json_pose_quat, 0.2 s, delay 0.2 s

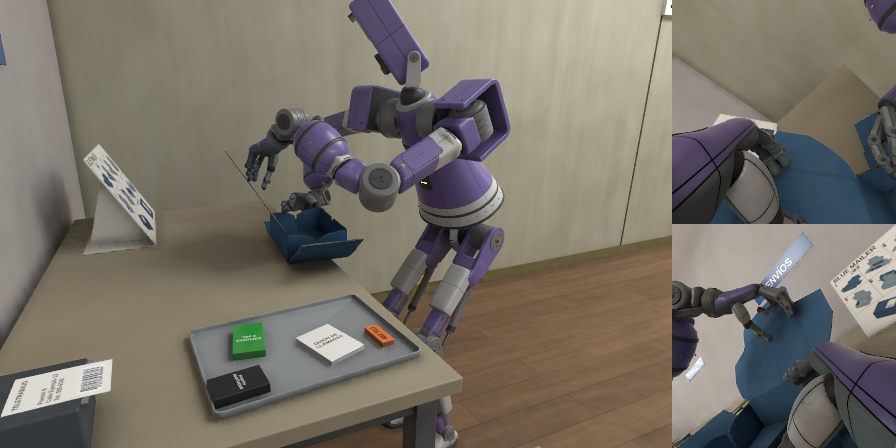R 354 -186 879, 29 94 -17, 92 -22 31, 96, tips 15 -15 121, 21 101 126, 5 106 125, -8 107 120. L 504 -192 988, 28 -15 -95, -6 98 -18, 55, tips 15 -11 124, 24 -82 125, 7 -81 125, -10 -40 66. Base. Camera 1020 979 1230, -53 -80 -29, -83 56 -1
{"right": {"position": [0.354, -0.186, 0.879], "rotation": [0.296, -0.534, -0.548, -0.571], "gripper": 0.096, "thumb": [0.015, -0.015, 0.121], "index": [0.021, 0.101, 0.126], "middle": [0.005, 0.106, 0.125], "ring": [-0.008, 0.107, 0.120]}, "left": {"position": [0.504, -0.192, 0.988], "rotation": [0.138, -0.043, 0.986, -0.083], "gripper": 0.055, "thumb": [0.015, -0.011, 0.124], "index": [0.024, -0.082, 0.125], "middle": [0.007, -0.081, 0.125], "ring": [-0.010, -0.040, 0.066]}, "base": [0.000, 0.000, 0.000]}

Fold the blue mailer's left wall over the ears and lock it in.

{"right": {"position": [0.353, -0.186, 0.875], "rotation": [0.304, -0.540, -0.543, -0.567], "thumb": [0.015, -0.014, 0.122], "index": [0.021, 0.104, 0.125], "middle": [0.004, 0.105, 0.125], "ring": [-0.013, 0.101, 0.122]}, "left": {"position": [0.462, -0.158, 0.999], "rotation": [0.135, -0.037, 0.987, -0.081], "gripper": 0.056, "middle": [0.006, -0.083, 0.126]}}
